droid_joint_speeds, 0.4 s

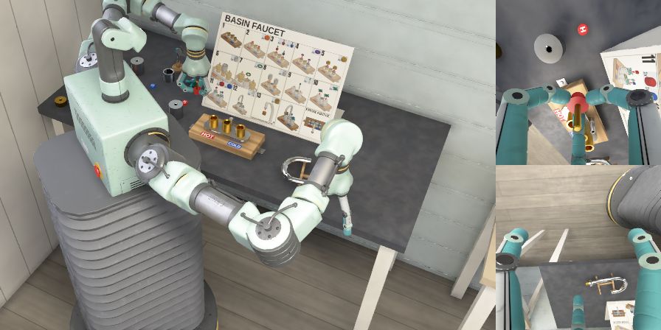R joints 129 77 -108 108 -126 134 71, 375 -454 1107, 0 0 -100, 0 100 0, 142, tips 0 -82 147, 71 41 147, -71 41 147. L joints 104 60 -109 125 -118 97 75, 395 286 960, 0 1 -100, 77 64 1, 24, tips 0 19 131, 18 -10 132, -18 -10 131. Torso joints 378. Base. Camera -318 -1150 2205, 39 59 -71, 86 -52 3

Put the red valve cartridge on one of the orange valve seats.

[0.00, 0.00, 0.00, 0.01, 0.00, 0.00, 0.00, 0.00, 0.000, 0.000, 0.000, 0.000, 0.000, 0.000, 0.000, 0.000, 0.000, -0.14, -0.53, 0.12, -0.01, 0.00, -0.08, -0.05, 0.93, 0.000, 0.000, 0.000, 0.002, 0.004, 0.000, -0.001, 0.002, 0.002, 0.000, 0.000, 0.000, 0.000]
